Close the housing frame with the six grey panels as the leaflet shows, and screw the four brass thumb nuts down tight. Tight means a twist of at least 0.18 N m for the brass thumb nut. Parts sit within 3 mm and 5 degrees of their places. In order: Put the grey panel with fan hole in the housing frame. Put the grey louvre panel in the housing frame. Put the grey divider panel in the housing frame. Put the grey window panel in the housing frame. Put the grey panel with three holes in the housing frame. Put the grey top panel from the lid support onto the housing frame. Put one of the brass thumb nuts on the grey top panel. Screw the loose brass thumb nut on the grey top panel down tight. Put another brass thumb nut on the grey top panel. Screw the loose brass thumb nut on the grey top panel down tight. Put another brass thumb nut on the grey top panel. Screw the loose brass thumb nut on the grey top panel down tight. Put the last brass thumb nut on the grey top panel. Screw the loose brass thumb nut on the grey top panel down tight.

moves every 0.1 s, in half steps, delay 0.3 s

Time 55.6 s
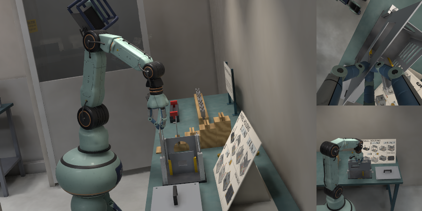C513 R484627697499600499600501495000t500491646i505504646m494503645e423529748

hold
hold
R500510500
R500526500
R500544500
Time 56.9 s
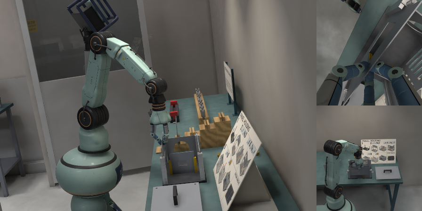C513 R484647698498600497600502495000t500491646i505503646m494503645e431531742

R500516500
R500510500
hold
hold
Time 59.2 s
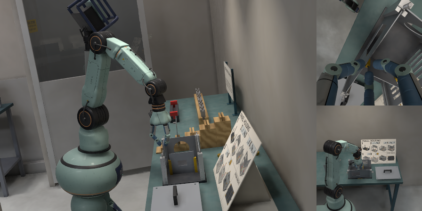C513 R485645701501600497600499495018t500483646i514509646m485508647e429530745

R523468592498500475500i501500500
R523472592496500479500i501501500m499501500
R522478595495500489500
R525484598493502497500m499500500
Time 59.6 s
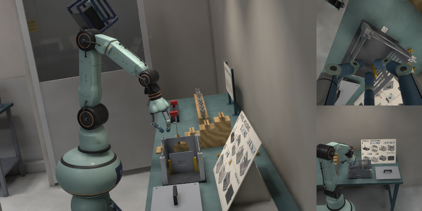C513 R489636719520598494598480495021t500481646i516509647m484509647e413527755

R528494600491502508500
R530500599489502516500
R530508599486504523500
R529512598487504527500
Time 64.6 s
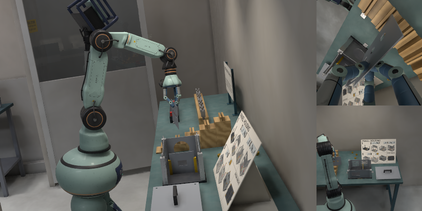C513 R504620759500596474599504516000t500491646i505503646m495503646e427529757

R498488397503458498500
R498486397502458499500
R498488397502456499500
R500488396501456497500
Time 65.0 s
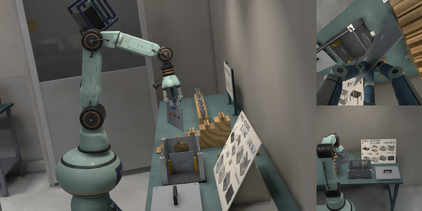C513 R504617736508598480588503548000t500491646i505503646m495503646e418527754

R500488396500456496500
R500488396498456497500
R498490397497456495500
R498490397498456494500
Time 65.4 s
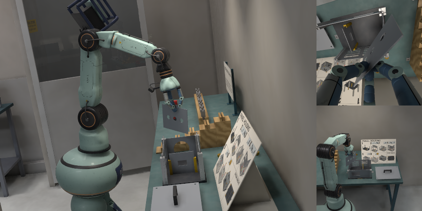C513 R503614714516598486567500574000t500491646i505503646m495503646e417527753

R499488394496456493500
R498490397496458493500
R498500404496460493500
R498512416496464493500
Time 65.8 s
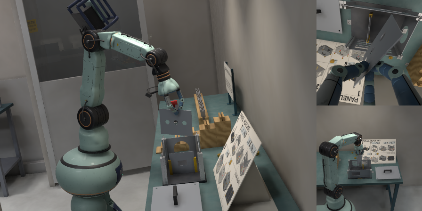C513 R503611688524597493535498594000t500491646i505503646m495503646e424529747

R499524439494474494500
R498534463495486496500
R499532484499494498500
R500524496
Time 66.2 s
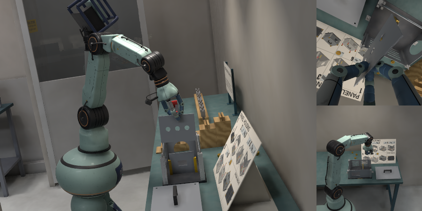C513 R503613672529596497512499599000t500491646i505503646m495503646e429531738

R499512498497498499500
hold
hold
hold
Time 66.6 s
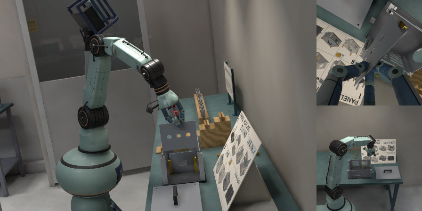C513 R503619668531595498507500600000t500491646i505503646m495503646e432533734

R500500500500502500500
R497504499499504498500
R494506499500504496500
R496508500
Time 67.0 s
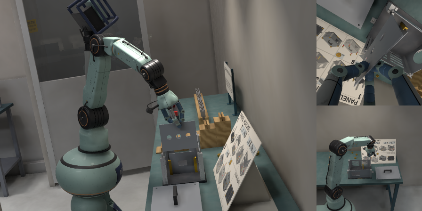C513 R503619668531595497506501600000t500491646i505503646m495503646e432533734

R497510499
R497510499499500498500
R497510499
R498510501501500497500
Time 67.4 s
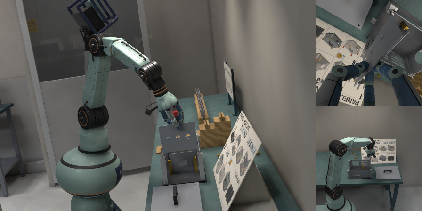C513 R502621668533594496508501600000t500491646i505503646m495503646e431533734

R500512500
R502510499
R502510499
R498508501
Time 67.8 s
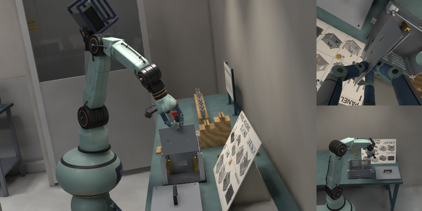C513 R502623668534594496509501600000t500491646i505503646m495503646e431533734

R497506502
R496506500
R500508500
R504508500499500503500
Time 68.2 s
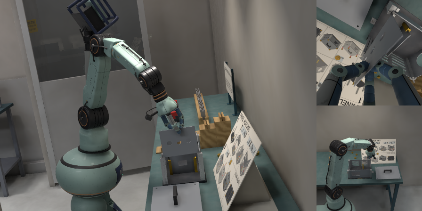C513 R502625668534594496508501600000t500491646i505503646m495503646e431533734

R507506500500500507500
R507506500500500507500
hold
hold
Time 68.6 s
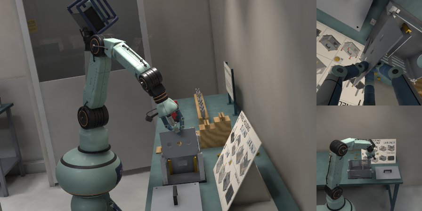C513 R502627668533594496508501600000t500491646i505503646m495503646e432533733

R500500500
hold
hold
R500514500
R500530500
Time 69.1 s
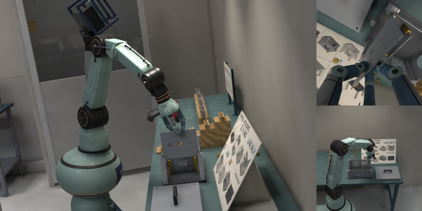C513 R503627668531595496508501600000t500491646i505503646m495503646e433534732

R501546502
R500556500
R500560500
R500560500
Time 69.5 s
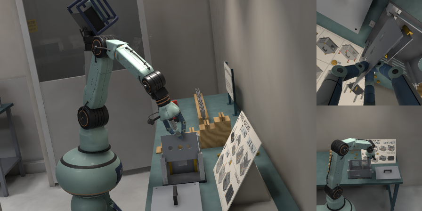C513 R503632668531595496508501600000t500491646i505503646m495503646e434535731

R498556501
R498550501
R498538501
R500528500
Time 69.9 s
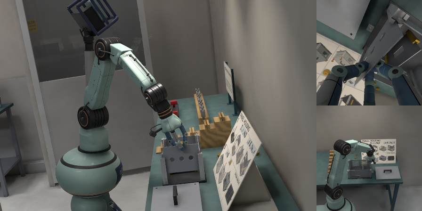C513 R503645668531595496508501600000t500491646i505503646m495503646e438538727

R500520500
R500514500
R500508500
hold
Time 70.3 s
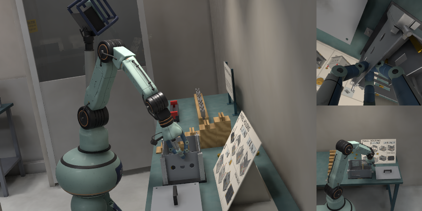C513 R503654668531595496508501600000t500491646i505503646m495503646e442541724

hold
Rt500515492i482490487m519489487
Rt500506497i493496496m507496496
Rt500499500i501500500m499500500
Rt500497500i502501500m498501500
Rt500496500i504502500m496502500
Rt500493500i507504500m493504500
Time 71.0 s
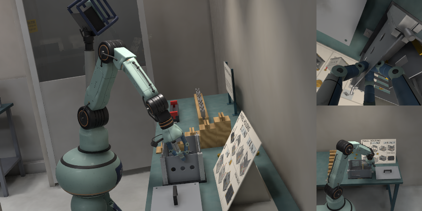C513 R503655668531595496508501600000t500490646i506504646m494504646e442541723

Rt500493500m493503500
Rt500498500
Rm497501500
hold
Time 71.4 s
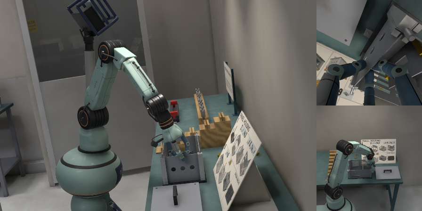C513 R503655668531595496508501600012t500484647i511507646m489507646e442541723

hold
R500482500
R500464500t500499500i502501500m499501500
R496448490500510500500
R493442478498522501500t500496500i503502500m497502500
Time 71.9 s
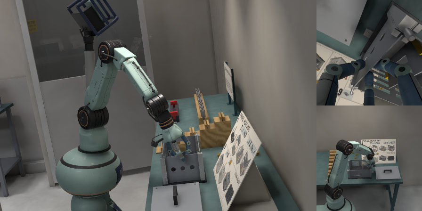C513 R503655668531595496508501600017t500483646i514508646m485508646e442541723

R492460465498536501500
R491482456499546498500t500495500i504502500m496503500
R489494453498550497500
R488494451496550498500t500496500i504502500m496502500
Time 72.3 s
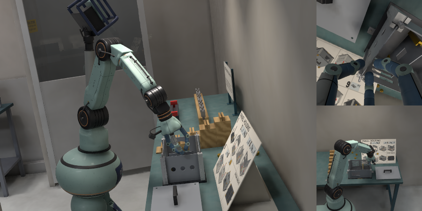C513 R502644666530595493516502599021t500482646i516509646m484509646e438538727

R488496451495550496500i503502500
R489500453497550495500t500497500i503502500m497502500
R488506451497552495500
R488512448498552497500t500498500i502501500m498501500
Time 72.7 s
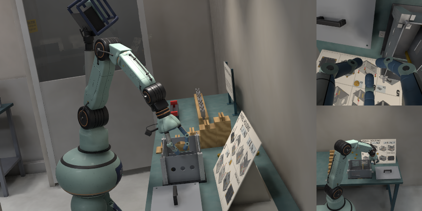C513 R499641655527594481551503586030t500476647i520511646m480512646e438538726

R488522451499550498500
R490530452499550498500
R489536450499552498500
R488538451497552499500
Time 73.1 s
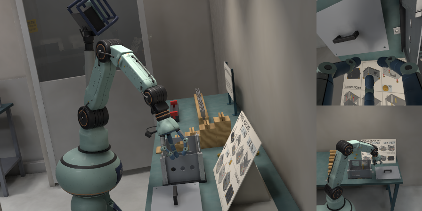C513 R496643644521593470580502560037t500474647i523513646m478513646e440540722

R488536455497548499500
R491532460497544499500
R493532467494536499500
R494532473494528499500
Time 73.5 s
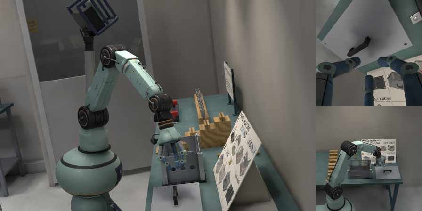C513 R493650633509593464597501525038t500473647i523514646m477513646e445546715

R496528483497516499500
R498522494497506499500
R500512500
R498504501500500500500
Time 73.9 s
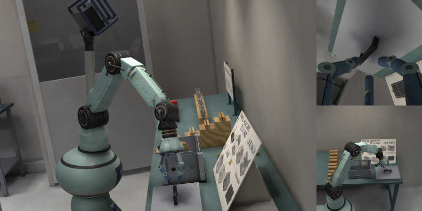C513 R491657625499592460600500497038t500473647i523514646m477513646e450553709

hold
R500500500
R500502500
R498512494
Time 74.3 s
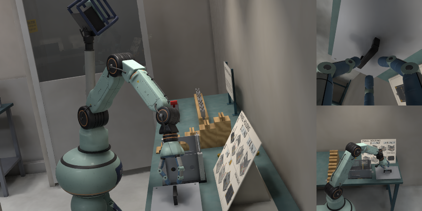C513 R491660624498591460600500495038t500473647i523514646m477513646e451555707

R499522487498502501500
R499530484
R499532484
R497526488
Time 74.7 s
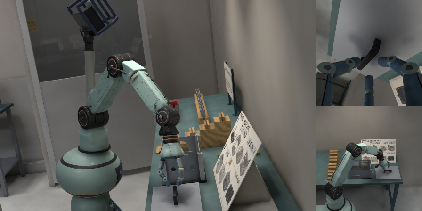C513 R491663623497591459600501494038t500473647i523514646m477513646e451557706

R498518494
R501510497
hold
hold
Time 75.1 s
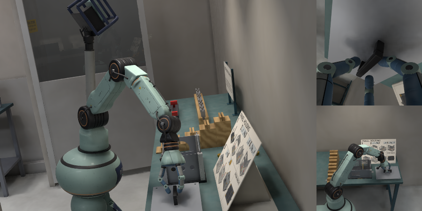C513 R490669620497591459600501494038t500473647i523514646m477513646e453560703

Rt500505500i496498500m504498500
hold
Rt500505500i496498500
Rt500505500i496497500m504498500
Rt500505500i496497500m504498500
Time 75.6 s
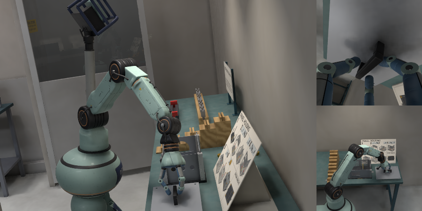C513 R491669620497591459600501494037t500474647i523513647m477513646e453561703

Rt500505500i496497500m504498500
Rt500503500i496498500m504498500
Rt500499500i495498500m504497500
Rt500501500i499500500m500499500
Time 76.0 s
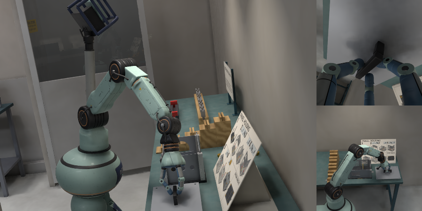C513 R491669620497591459600501494025t500481647i518510647m482511646e453561703

Rt500508497i493496496m506496497
Rt500514494i488492492m512492493
Rt500517491i483489489m517489489
Ri486489491m513490491
